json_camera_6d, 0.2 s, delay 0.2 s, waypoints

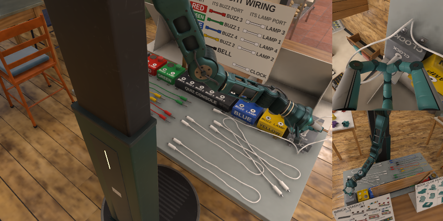R 539 65 927, 70 39 60, -51 -32 80, 0, tips 0 -10 137, 5 3 134, -9 5 138. Base. Camera 781, 1 -71 -70
{"arm": {"position": [0.539, 0.065, 0.927], "rotation": [-0.503, 0.864, 0.024, -0.505, -0.316, 0.803], "gripper": 0.000, "thumb": [0.000, -0.010, 0.137], "index": [0.005, 0.003, 0.134], "middle": [-0.009, 0.005, 0.138]}, "base": [0.000, 0.000, 0.000]}

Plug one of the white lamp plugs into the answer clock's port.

{"arm": {"position": [0.533, 0.072, 0.934], "rotation": [-0.506, 0.863, 0.015, -0.509, -0.312, 0.802], "gripper": 0.012, "thumb": [0.000, 0.009, 0.121], "index": [-0.014, -0.008, 0.115], "middle": [0.015, -0.009, 0.113]}, "base": [0.000, 0.000, 0.000]}
